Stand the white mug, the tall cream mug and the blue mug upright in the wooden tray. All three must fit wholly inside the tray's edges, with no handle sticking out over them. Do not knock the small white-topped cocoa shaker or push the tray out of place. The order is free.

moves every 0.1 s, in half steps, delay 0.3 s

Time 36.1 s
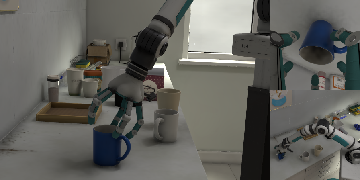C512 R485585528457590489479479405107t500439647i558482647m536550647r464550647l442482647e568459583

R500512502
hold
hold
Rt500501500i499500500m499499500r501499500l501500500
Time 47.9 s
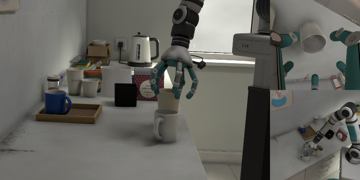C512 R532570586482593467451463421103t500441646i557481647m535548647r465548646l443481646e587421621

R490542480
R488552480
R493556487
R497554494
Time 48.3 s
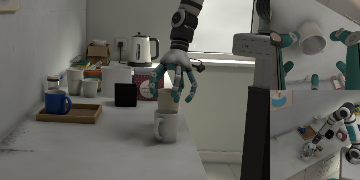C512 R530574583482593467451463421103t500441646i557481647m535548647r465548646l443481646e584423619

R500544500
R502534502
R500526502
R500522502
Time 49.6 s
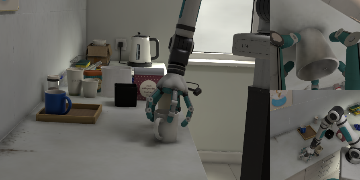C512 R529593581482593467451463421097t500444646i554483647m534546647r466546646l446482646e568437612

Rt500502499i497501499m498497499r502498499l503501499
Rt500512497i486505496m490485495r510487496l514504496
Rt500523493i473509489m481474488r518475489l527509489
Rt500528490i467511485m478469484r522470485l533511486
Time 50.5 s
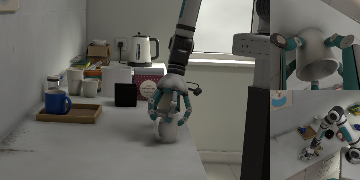C512 R529593581482593468451463421075t500453646i542486645m527537646r474536646l459486646e568437612

R502476502
R500454502
R497432507500502500500
R490420512500506500500
R476416523500512500500
R462420536500518500500
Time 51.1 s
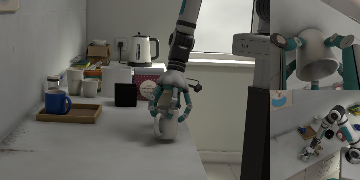C512 R529588581482593467452463421075t500453646i542486645m527537646r474536646l459486646e572434613

R445438552500524500500
R431456564500530498500
R424476570500534498500
R421490573500536500500
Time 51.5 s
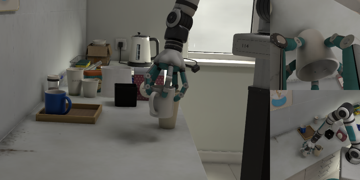C512 R524571586479593469445463425075t500453646i542486645m527537646r474536646l459486646e583424620

R422502572500538500500
R422506572500536500500
R422506572500536500500
R422506572500536500500
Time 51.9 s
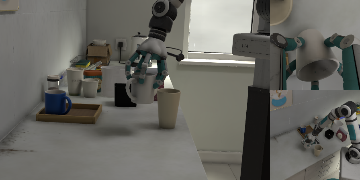C512 R507566600474593475428464441075t500453646i542486645m527537646r474536646l459486646e581424626

R424508570500536500500
R424508570502536500500
R422506570502536502500
R422506570500536502500
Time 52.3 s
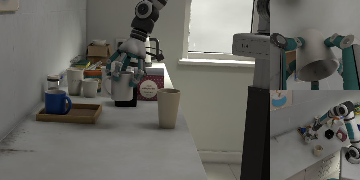C512 R490568616469593482415464462075t500453646i542486645m527537646r474536646l459486646e573429631

R424508572500536500500
R424508570500536500500
R422508570500536500500
R422510570502536502500
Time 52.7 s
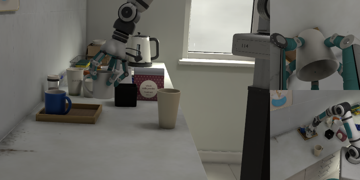C512 R473570632466594492407465486075t500453646i542486645m527536646r474536646l459486646e564437636

R426516568502536502500
R432522560500532502500
R452526544500524500500i469512487m478472486r520472486l531509487
R470526526500514502500
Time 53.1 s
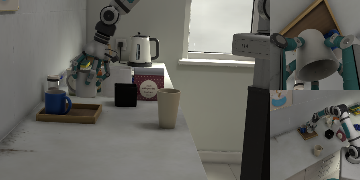C512 R455573648466594501407466511075t500453646i542486645m527536646r474536646l459486646e555449641

R488516511500506502500
hold
hold
hold
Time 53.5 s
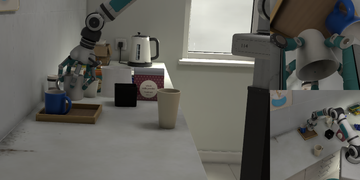C512 R443580658467594507410466528075t500453646i542486645m527537646r473536646l459486646e548462644

hold
R504496499
hold
Ri469511487l531511486
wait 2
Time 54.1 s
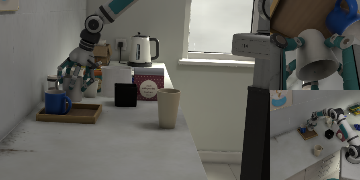C512 R443580658467594508410466529075t500453646i542486645m526537646r473536646l459486646e548463644

R502510498502500500500
R502524498
R502536498502500500500t500527490i469510487m480471485r522473485
R502536500
R504528499
R502514500500500500500
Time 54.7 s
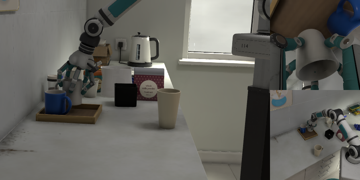C512 R443584658467594509410466528075t500453646i542486645m527537646r473536646l459486646e547466644

R502508500
R504506499
hold
Ri469512487m478472486r520472486
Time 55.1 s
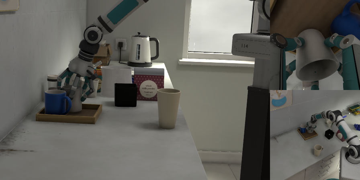C512 R443591658468594509410466528075t500453646i542485645m527536646r474536646l459487645e545470644

hold
hold
R502500500t500514496i484506495m489485495r511485495l517505495
Rt500499500i500499500m500499500r501500500l500501500
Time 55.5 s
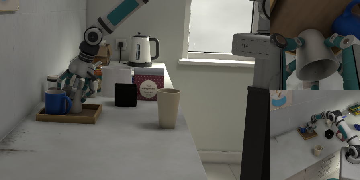C512 R443592658467594509410466528075t500453646i542486645m527536646r474536646l459486645e545471644

Rm501500500r500501500l499500500
Ri500499500
Rt500500499i500501500m500501500
Rt500499500i501500500r500501500l499500500
R502498502t500497500i503499500m502503500r498503500l497499500
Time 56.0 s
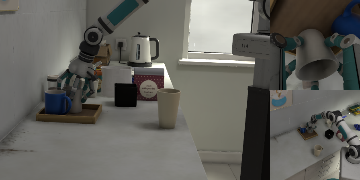C512 R443592658467594509410466528079t500451646i543485646m528538646r472538646l457486646e545471644

Rt500497500i504499500l497499500
Rt500498500i502499500
Ri503500500r499502500l497499500
Rt500500501i502500501m501501501l497499501
Ri502500501r499501501
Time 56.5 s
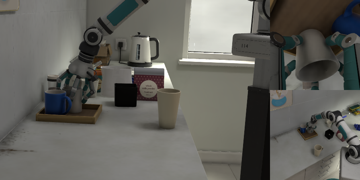C512 R443592658468594509410466528085t500448646i547484646m530541646r471540646l454485646e544472644

hold
Ri501500500m500501500l499500500
hold
R504486499t500497500i504499500m502503500r498503500l496499500
R507466496t500496500
R522446489502494500500t500497500
R547432481506486499500t500495500i505499500m503504500r497504500l496499500
R571434470510478498500t500493500i507498500m504506500r495506500l493498500
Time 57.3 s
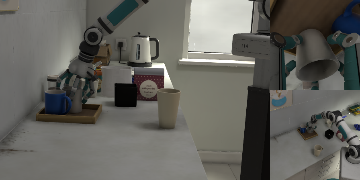C512 R443591658468594509410466528089t500447647i550484646m531543647r469542647l450484647e545471644

R586444463511472496500t500492500i508497500m505507500r495507500l492497500
R596458459513470495500t500494500i506498500
R598466458513470495500
R599470456513470493500
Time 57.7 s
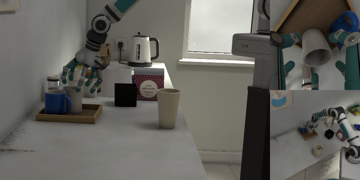C512 R452579654467594510408466518101t500441647i556482647m534547647r466547647l445482647e551455641

R601472456513468493500l499500500
R601474456511468494500
R599476456511468496500
R600476458513468495500
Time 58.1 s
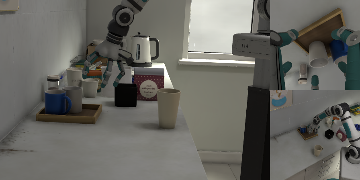C512 R472571645468594512405468493112t500436647i561480647m538552647r463552647l439480647e563438636

R601476456513470493500
R601476456513470493500
R600476458513468495500
R600478458513468495500
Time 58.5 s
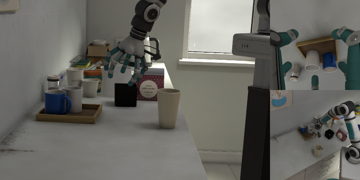C512 R494566635467594513410473467112t500435647i561480647m538552647r463552647l439480647e577426631

R600480458513470493500
R600484458511470494500
R598490458511468496500
R583502465509474496500
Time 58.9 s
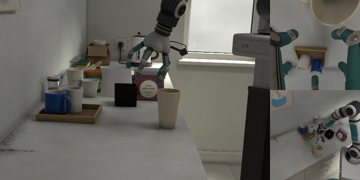C512 R515560626467593515419480444112t500435647i561480647m538552647r462552647l439480647e592418628

R555516477507482496500
R528520488504490497500
R509512496
hold
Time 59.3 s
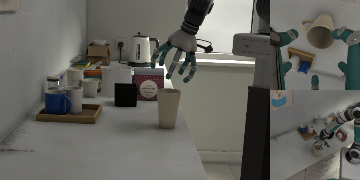C512 R536558617466593516433488427112t500435647i561480647m538552647r463552647l439480647e606413626

hold
hold
hold
hold
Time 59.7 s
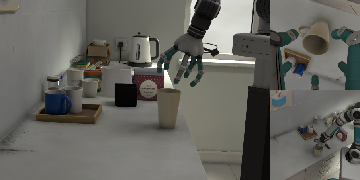C512 R539561615467593516437490423112t500435647i561480647m538552647r463552647l439480647e605413625

R498500502
hold
hold
R500500502
hold
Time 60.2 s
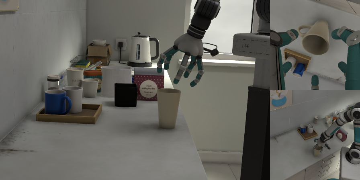C512 R539561615467593516436490423112t500435647i561480647m538552647r462552647l439480647e605413625

R498502502
R489516508
R480534512
R476552513
